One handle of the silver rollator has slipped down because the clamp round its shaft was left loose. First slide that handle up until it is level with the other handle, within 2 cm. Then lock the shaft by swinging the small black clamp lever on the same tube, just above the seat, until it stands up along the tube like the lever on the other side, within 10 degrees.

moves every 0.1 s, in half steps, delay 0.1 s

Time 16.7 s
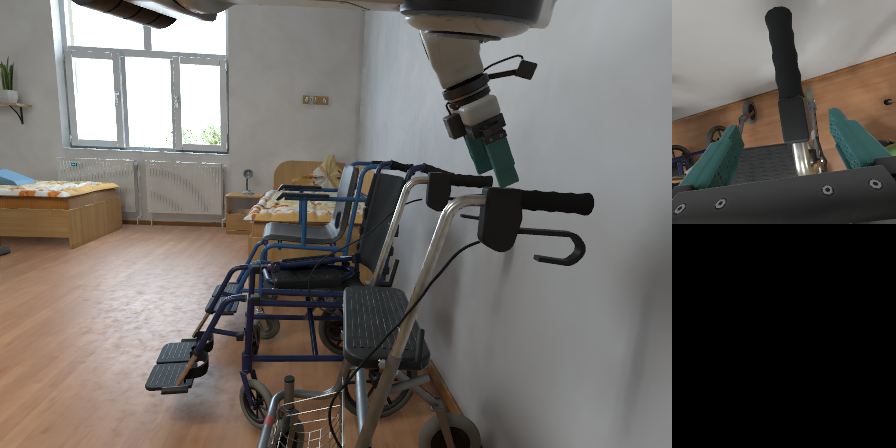C511 R562506412548587510497513401094e520464325

R399508530495502484500
R400516529496502482500e525486560
R407530526496502482500e532460575
R426556520494504481500e536452590
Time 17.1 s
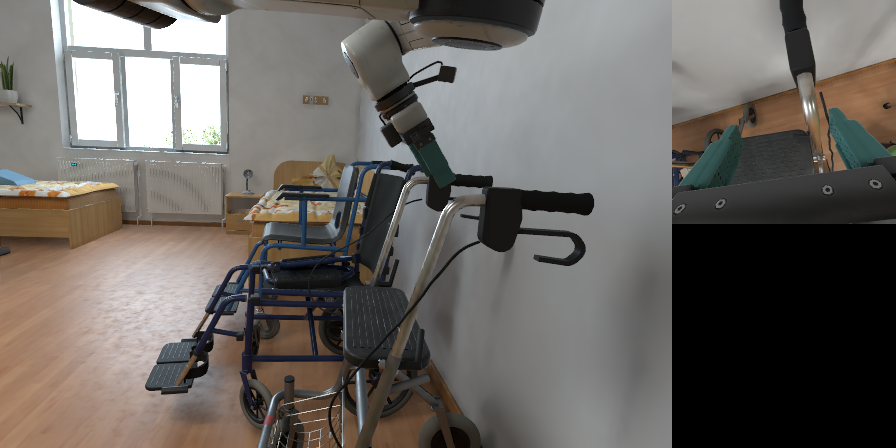C511 R537509420560580507497510401094e525460338

R445580514494504481500e531462604
R459596509494502481500e523478615
R466600505494502481500e513498625
R471600506495504479500e504518634
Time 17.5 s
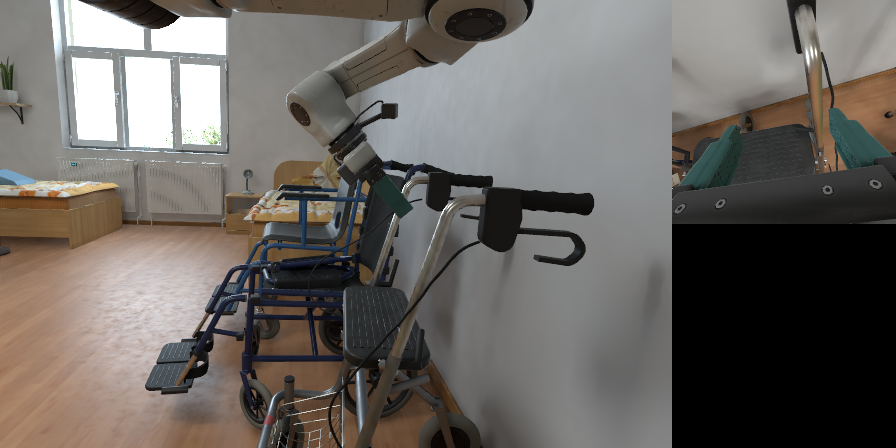C511 R526526423572570502497507400094e531455362

R474600506495504479500e492548623
R477602501494502478500e481578598
R484604495494504478500e471586588
R492602494495504476500e466580581
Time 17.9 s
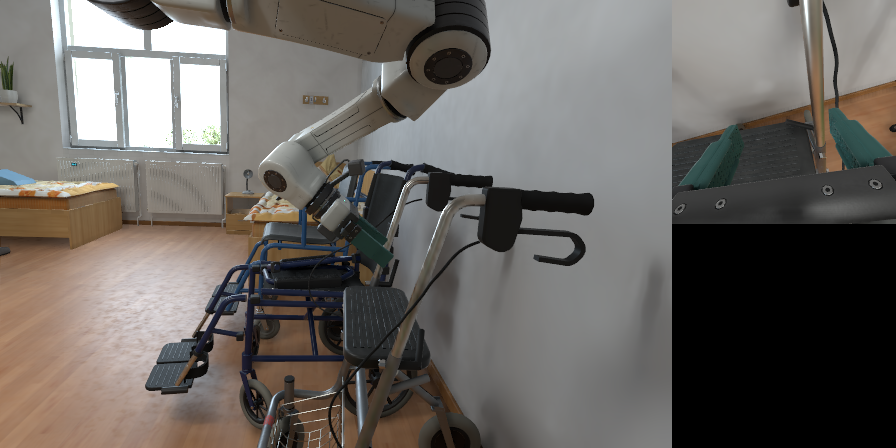C511 R522546423581559499496504400094e529465381

R499600492495502476500
R507592487494502481500
R515578483495502486500
R519558484497502493500
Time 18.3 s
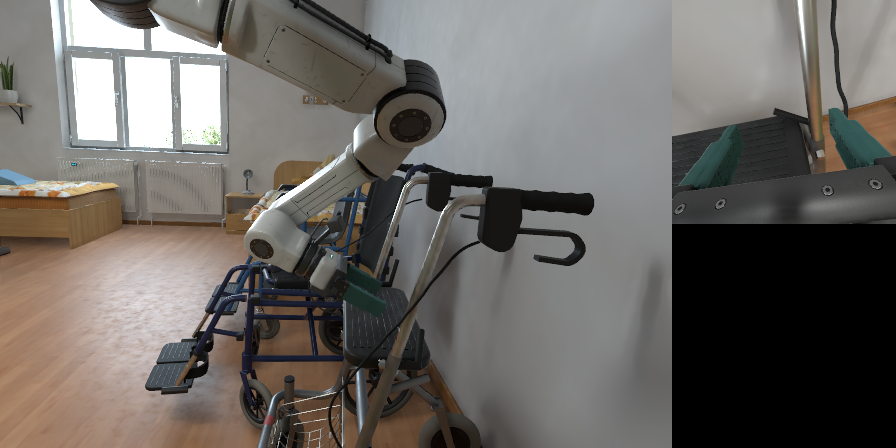C511 R521567422590544495494501400094e521483394

R514538488500500497500
R507518493
R502506497
hold
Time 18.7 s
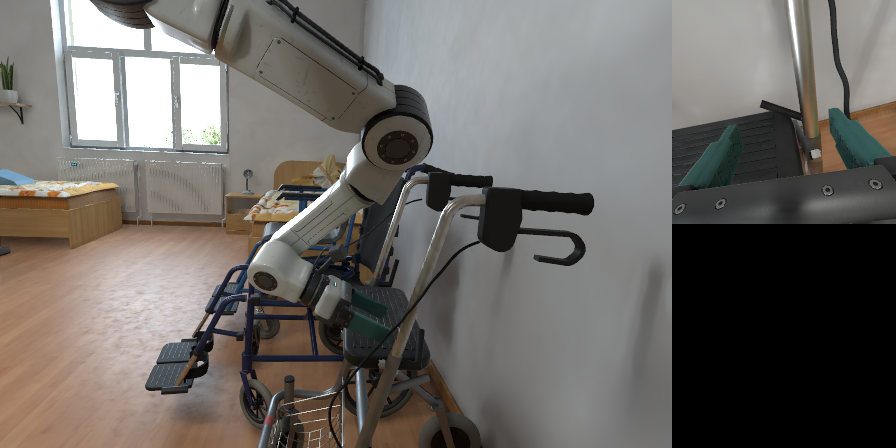C511 R524576419591541494494500400094e518489394

hold
R518504499
R537512497
R548518495e506490495
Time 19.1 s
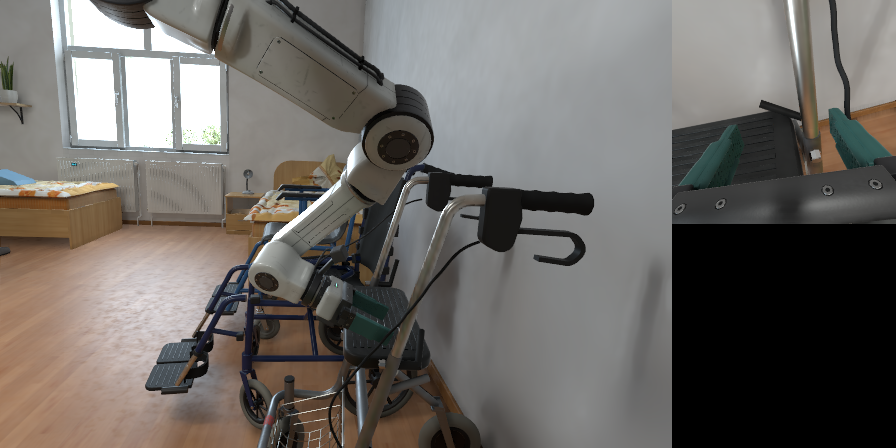C511 R526576419591541494494500400094e518489393

R552520493e505490496
R555522496e505492496
R554522497e502496497
R549520501e501498498
